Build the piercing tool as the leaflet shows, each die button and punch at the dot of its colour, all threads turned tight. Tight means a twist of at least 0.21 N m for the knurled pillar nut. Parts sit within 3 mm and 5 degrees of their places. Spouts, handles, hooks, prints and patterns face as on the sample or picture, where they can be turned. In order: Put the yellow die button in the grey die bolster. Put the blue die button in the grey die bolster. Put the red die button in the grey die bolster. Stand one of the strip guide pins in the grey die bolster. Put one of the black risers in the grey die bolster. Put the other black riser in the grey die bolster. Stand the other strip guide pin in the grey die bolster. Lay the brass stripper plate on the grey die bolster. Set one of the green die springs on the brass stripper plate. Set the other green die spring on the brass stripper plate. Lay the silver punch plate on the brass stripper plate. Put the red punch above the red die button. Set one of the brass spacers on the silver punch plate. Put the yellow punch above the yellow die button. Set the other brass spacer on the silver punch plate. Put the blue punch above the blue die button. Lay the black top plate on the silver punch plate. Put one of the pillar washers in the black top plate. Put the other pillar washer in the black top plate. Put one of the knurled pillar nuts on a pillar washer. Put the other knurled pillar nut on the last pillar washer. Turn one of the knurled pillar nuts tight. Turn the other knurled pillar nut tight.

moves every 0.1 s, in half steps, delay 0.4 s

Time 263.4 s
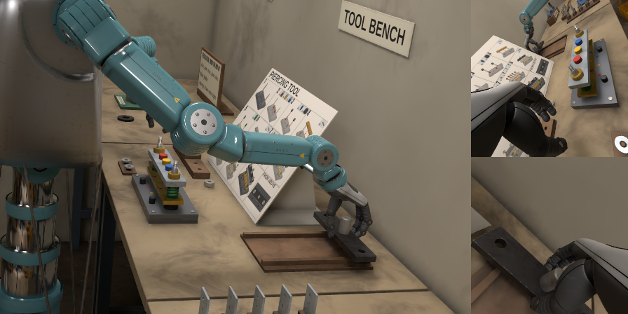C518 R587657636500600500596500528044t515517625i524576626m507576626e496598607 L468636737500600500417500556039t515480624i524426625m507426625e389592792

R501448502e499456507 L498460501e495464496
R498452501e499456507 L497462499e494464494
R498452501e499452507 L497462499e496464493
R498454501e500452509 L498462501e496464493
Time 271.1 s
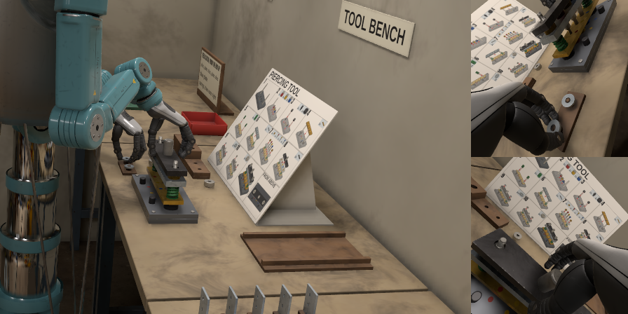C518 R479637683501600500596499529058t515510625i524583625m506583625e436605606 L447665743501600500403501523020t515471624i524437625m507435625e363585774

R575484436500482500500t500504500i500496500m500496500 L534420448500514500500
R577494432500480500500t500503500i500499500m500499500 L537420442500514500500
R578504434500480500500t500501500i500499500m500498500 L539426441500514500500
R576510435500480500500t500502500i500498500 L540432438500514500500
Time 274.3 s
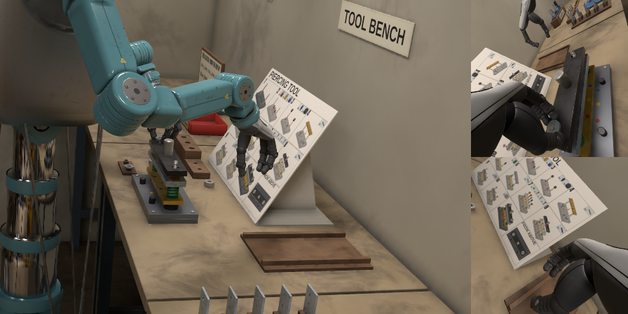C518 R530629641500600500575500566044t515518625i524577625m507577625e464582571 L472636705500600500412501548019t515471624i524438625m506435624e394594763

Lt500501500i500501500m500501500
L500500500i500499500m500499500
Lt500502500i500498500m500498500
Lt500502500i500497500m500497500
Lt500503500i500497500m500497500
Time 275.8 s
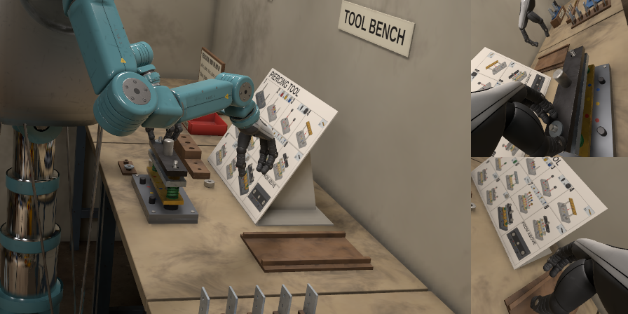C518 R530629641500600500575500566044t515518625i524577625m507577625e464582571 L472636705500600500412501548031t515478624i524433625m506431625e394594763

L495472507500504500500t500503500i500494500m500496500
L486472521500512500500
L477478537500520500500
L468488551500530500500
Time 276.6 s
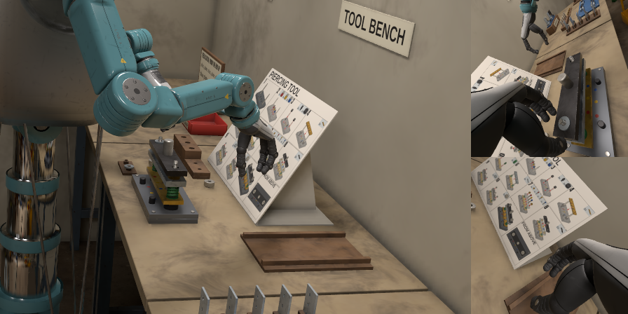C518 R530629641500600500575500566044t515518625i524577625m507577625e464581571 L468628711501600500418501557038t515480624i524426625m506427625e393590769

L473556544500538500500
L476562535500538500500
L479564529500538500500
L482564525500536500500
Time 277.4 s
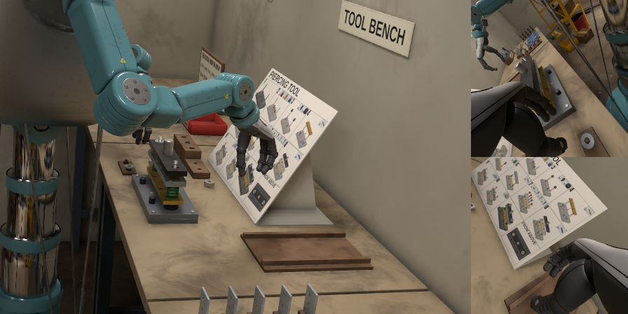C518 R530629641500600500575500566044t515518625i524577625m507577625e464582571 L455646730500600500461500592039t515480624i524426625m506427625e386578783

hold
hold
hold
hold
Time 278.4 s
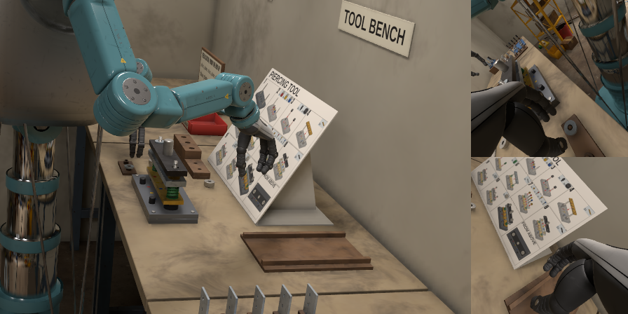C518 R530629641500600500575500566044t515518625i524577625m507577625e464581571 L452657732500600500472500596039t515480624i524426625m506427625e388581780

Li500504500m500504500
L500504500t500497500i500504500m500504500
Lt500495500i500504501m501504501
Lt500495500i500504501m501504501
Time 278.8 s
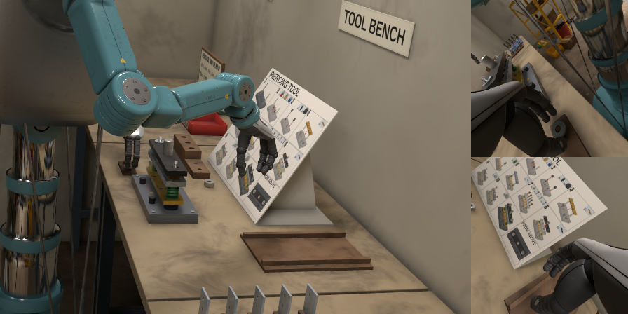C518 R530629641500600500575500566044t515518625i524577625m507577625e464582571 L450664731500600500472500596035t515478624i524428625m506428625e388584777

Lt500496500i500505500m500504500
Lt499500500i500507500m500501500
Lt500499499i500503499m500501499
Lt500493498i499503499m500503499
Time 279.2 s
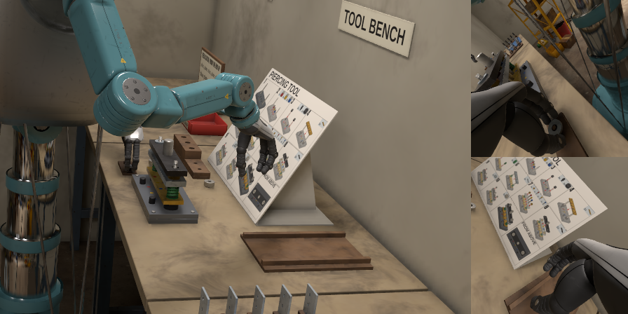C518 R530629641500600500575500566044t515518625i524577625m507577625e464582571 L450666730500600500472500596026t515474624i524433625m506433625e388585776

Lt502487497i499504498m500505498
Lt501490498i499503499
Lt501490498i499504499
hold
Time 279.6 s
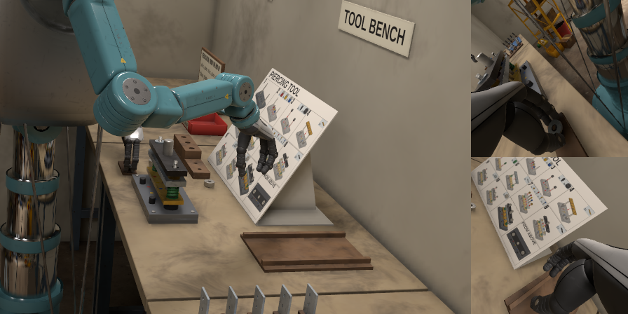C518 R530629641500600500575500566044t515518625i524577625m507577625e464581571 L450666731500600500472500596022t515474625i524438626m507435626e388585777

L500498500
L500492500
L500482496
L497474481
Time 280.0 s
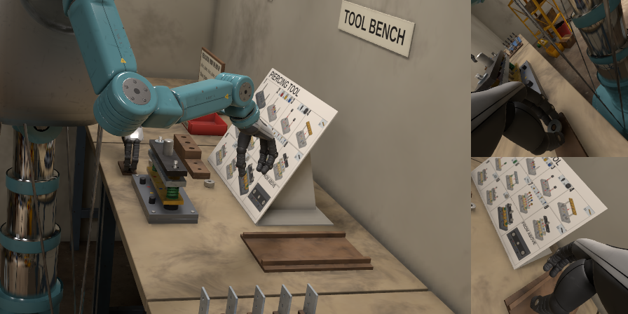C518 R530629641500600500575500566044t515518625i524577625m507577625e464582571 L450666731500600500472500596020t515471624i524437626m507436625e388585777

L493468465
L492458446
L493448431e509498500
L499442421
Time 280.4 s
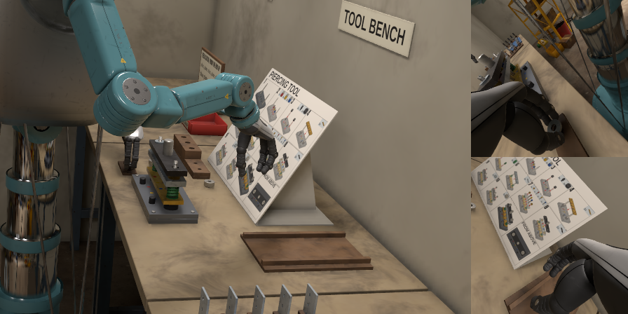C518 R530629641500600500575500566044t515518625i524577625m507577625e464582571 L450664730500600500472500596020t515471624i524437626m507436625e387584777

L505442416
L511444415
L516444415
L523446415
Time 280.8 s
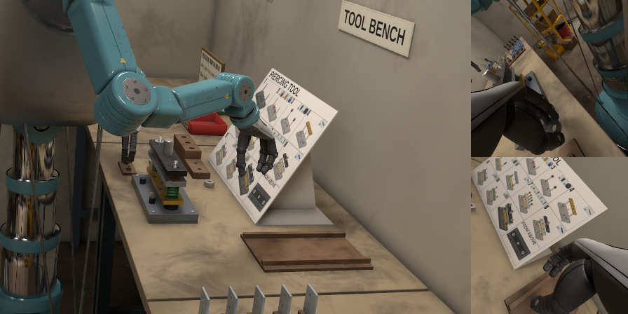C518 R530629641500600500575500566044t515518625i524577625m507577625e464581571 L449655720500600501472499596020t515471624i524437626m507436625e388584778

L530450416
L537454417
L544458416497500499500
L552464418
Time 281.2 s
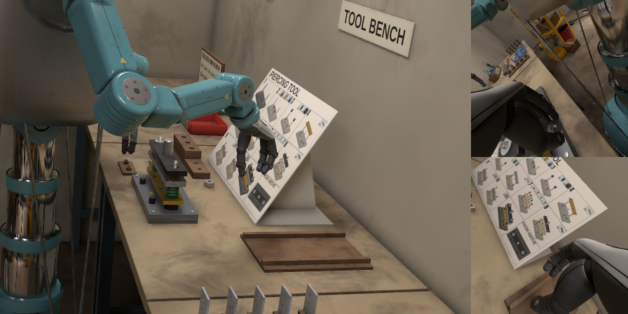C518 R530629641500600500575500566044t515518625i524577625m507577625e464581571 L451643702500600501472499596020t515471624i524437626m507436625e395587772

L558470422
L564478425
L569486429
L572498439t501489497i499506498m499506498
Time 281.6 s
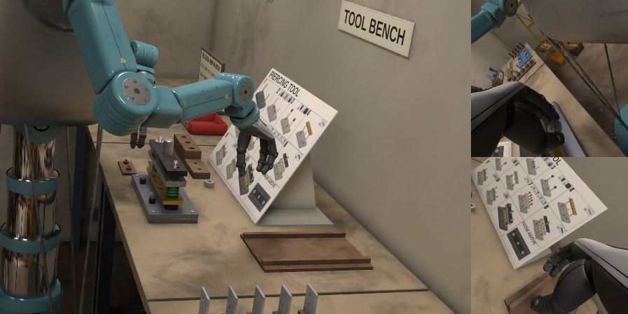C518 R530629641500600500575500566044t515518625i524577625m507577625e464581571 L459633684500600500472500596020t515471624i524437626m507436625e408590761

L570506452t501488497m499507498e560464448
L551516468t501487496m499507497e551462473
L531520486e533472489
L514516497
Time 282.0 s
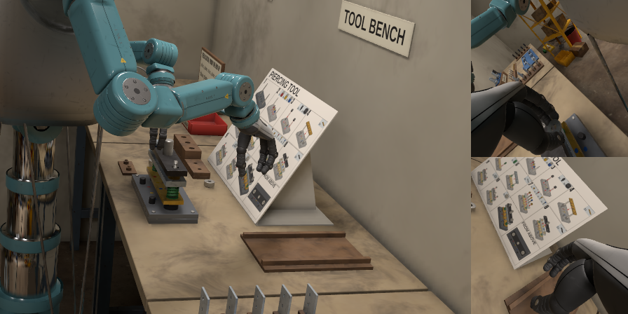C518 R530629641500600500575500566044t515518625i524577625m507577625e464581571 L473628668500600500472500596020t515471624i524437626m507436625e423588746

R500498500 Lt501490498i499504499m500506498
Lt500492498m500505498
L498500501
hold
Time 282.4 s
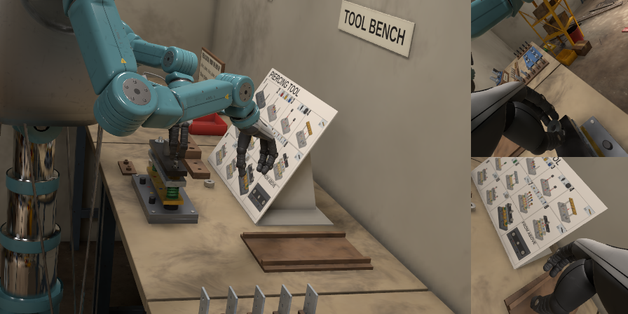C518 R530629641500600500575500566044t515518625i524577625m507577625e464582571 L484631660500600500472500596019t516471624i524438625m506436625e434582738

L496504502
L496506502e506494506
L496508502e509488509
L500508500e510488506
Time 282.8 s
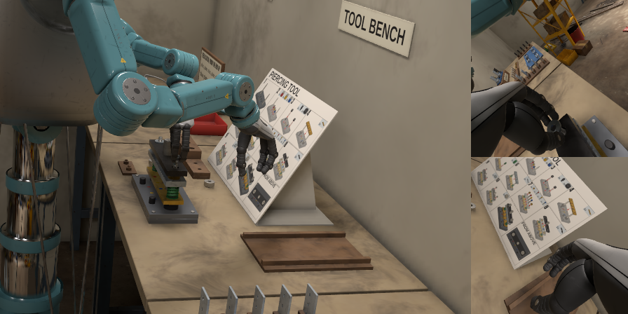C518 R530629641500600500575500566044t515518625i524577625m507577625e464581571 L485632660500600499472501596019t516471624i524438625m506436625e434581738

L500508500e508492502
L500508500e507494501
L500508500e506492503
L500510500e505494502
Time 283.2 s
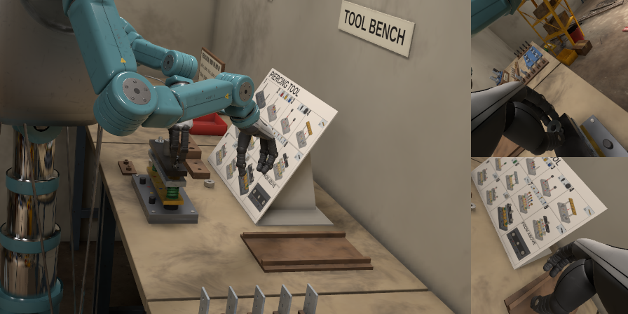C518 R530628641500600500575500566044t515518625i524577625m507577625e464581571 L484633660500600500472500596019t516471624i524438625m506436625e434580739

L500510500
L498510501
hold
hold
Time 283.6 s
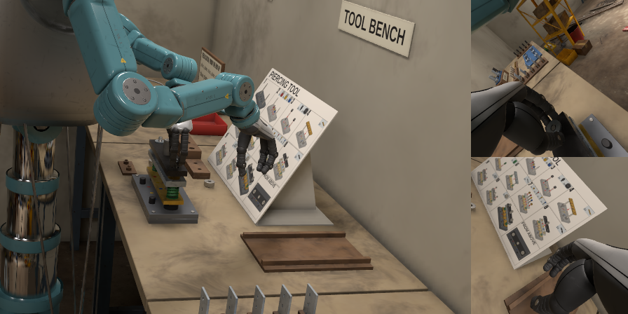C518 R530629641500600500575500566044t515518625i524577625m507577625e464581571 L484635660500600500472501596019t515471624i524438625m506436625e436579740

L500502500t500493498i500503499
Lt500498500i500501500m500502500
Lt500501500i500499500m500499500
Lt500501500i500498500m500499500
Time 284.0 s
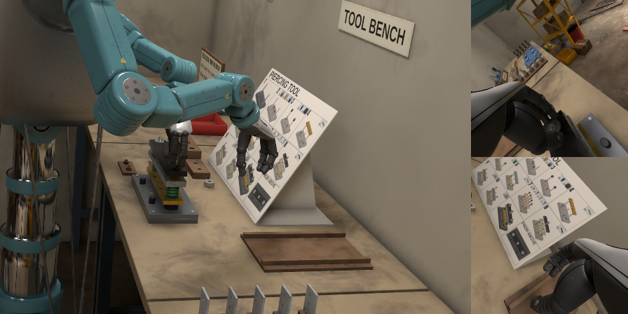C518 R530628641500600500575500566044t515518625i524577625m507577625e464581571 L484636660500600499472501596019t515471624i524438625m506436625e436579740

Lt500502500i500498500m500498500
Lt500503500i500498500m500498500
Lt500506500i500493500m500495500
Lt500507500i500492500
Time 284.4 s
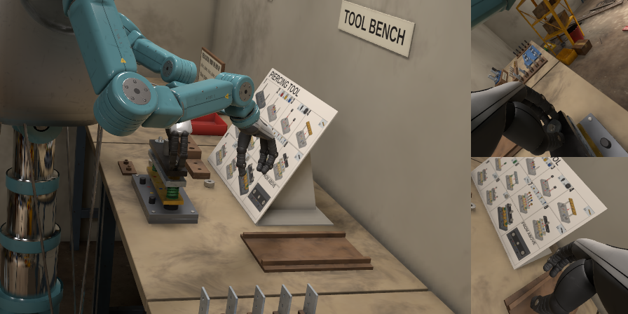C518 R530629641500600500575500566044t515518625i524577625m507577625e464581571 L484636660500600500472501596021t515472624i524437626m506434625e436579740

Li500492500
Lt500505501m501499500
L500500500
Lt500501501i500501500
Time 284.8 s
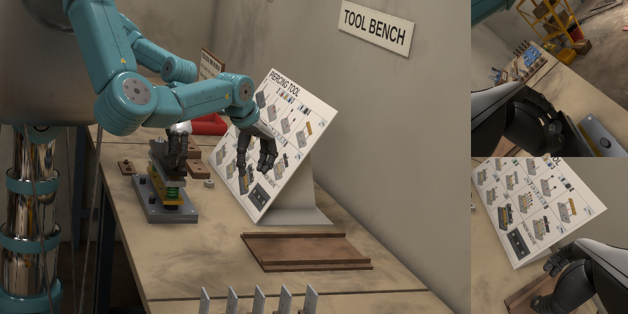C518 R530629641500600500575500566044t515518625i524577625m507577625e464581571 L484636660500600500472501596029t515475624i524432625m506431625e436579740

L500498500t500496500i500502500m500502500
L500492500t501490498i499505499m500504499
L500484500500500500500t500499500i500502500m500499500
L500476500t500502500m500498500
R499502503t500501500i500498500m500499500 L501470502t500506501i500497501m500495501
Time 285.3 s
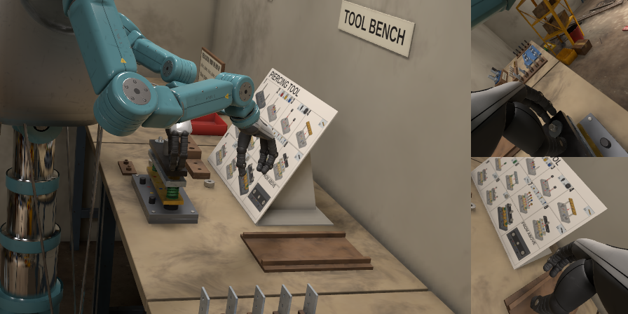C518 R530629641500600500575500566044t515518625i524577625m507577625e464581571 L484636660500600500472500596037t515479625i524426625m507429625e436579740

R495506521t500504499 L501462511500498500500t500506500i500495500m500495500
R488512542500502500500t500501500 L500454525500494500500
R481520567500504500500 L499458557500486500500
R477526585500506500500 L498470587500480500500
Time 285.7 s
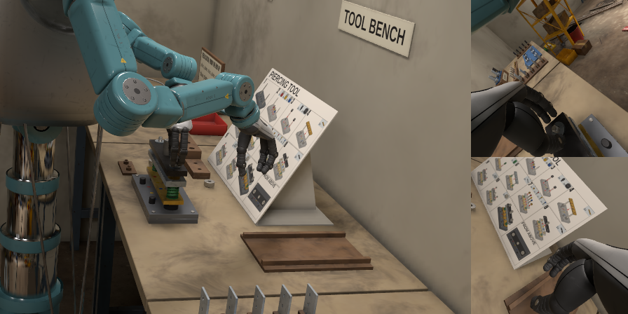C518 R530629641500600500575500566044t515518625i524577625m507577625e464581571 L484633660500600500472500596031t515476624i524429625m507430625e436578741

R474528593500506500500 L499486605501478502500
R474530595500506500500 L496500608501476502500
R474532595500506500500 L496512608500476500500
R474532595502506499500 L498518607500478500500e445494572
